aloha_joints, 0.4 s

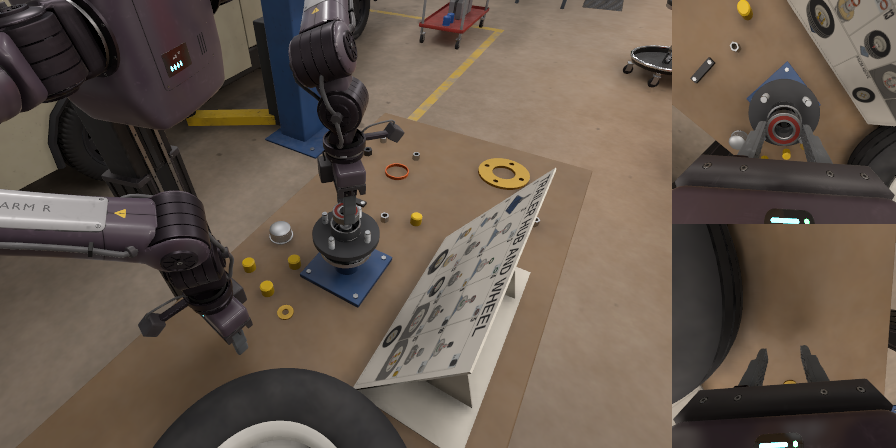R joints 97 79 -125 120 -64 -12 61, 338 -345 72, 0 0 -100, -92 40 0, 46. L joints 106 -7 -114 78 -67 21 26, 467 -89 185, 0 0 -100, 50 -87 0, 50. Torso joints 784. Base. Camera 634 -582 664, -25 66 -71, 95 32 -4
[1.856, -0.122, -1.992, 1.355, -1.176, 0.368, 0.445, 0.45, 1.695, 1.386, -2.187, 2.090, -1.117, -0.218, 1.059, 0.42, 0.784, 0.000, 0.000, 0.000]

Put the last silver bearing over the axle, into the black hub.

[1.845, -0.128, -1.998, 1.348, -1.171, 0.361, 0.445, 0.35, 1.694, 1.386, -2.187, 2.090, -1.117, -0.218, 1.058, 0.42, 0.784, 0.000, 0.000, 0.000]
